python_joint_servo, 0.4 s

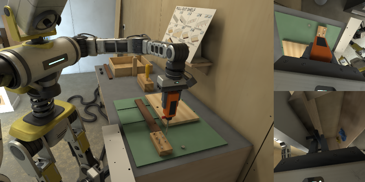R joints 43 35 -115 77 52 52 86, 354 -27 791, 36 93 0, 0 0 -100, 11. L joints 92 24 -82 72 89 -99 -3, 533 123 1065, 0 0 -100, -78 -63 0, 42. Torso joints 465. Base. Camera 615 -460 1431, -32 82 -48, 93 37 2
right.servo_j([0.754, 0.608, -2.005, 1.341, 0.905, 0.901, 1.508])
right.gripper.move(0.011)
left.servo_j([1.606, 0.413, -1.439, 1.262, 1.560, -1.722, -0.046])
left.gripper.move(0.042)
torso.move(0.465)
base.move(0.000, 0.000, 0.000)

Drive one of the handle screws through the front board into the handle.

right.servo_j([0.752, 0.606, -2.005, 1.337, 0.904, 0.906, 1.510])
right.gripper.move(0.000)
left.servo_j([1.582, 0.426, -1.450, 1.281, 1.548, -1.695, -0.041])
left.gripper.move(0.032)
torso.move(0.466)
